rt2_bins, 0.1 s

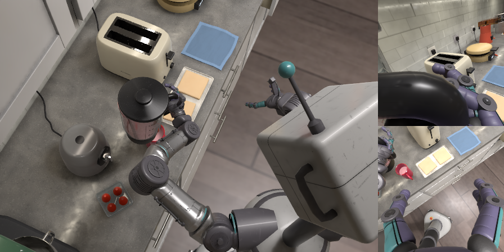R 368 20 417, 59 32 -74, 47 -88 0, 78, tips 0 -45 96, 8 44 97, -8 44 97. L 491 276 311, 96 25 8, 27 -90 -35, 0, tips 0 -4 90, 8 25 29, -8 26 26. Camera -180 317 1519, 40 -7 -92, -11 -99 3

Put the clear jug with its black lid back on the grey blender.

0 128 128 128 128 128 128 17 128 128 128 128 128 128 128 128 128 131 145 131 129 128 136 255 128 128 128 128 128 128 128 128 128
